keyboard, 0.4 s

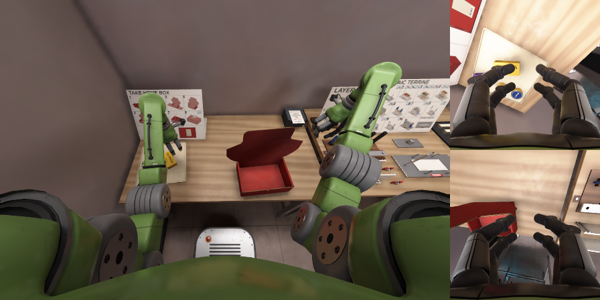R 416 514 419, -18 98 -1, 98 18 8, 30, tips 18 -23 147, 18 23 147, -18 23 147, -18 -23 147. L -244 592 396, 0 100 0, 57 0 -82, 34, tips 19 25 147, 18 -25 146, -18 -25 146, -18 25 147. Base. Head 0 57. Camera 785, 0 84 54, 100 0 0

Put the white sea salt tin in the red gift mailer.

R> a2 w2 L> a2 f1 w2
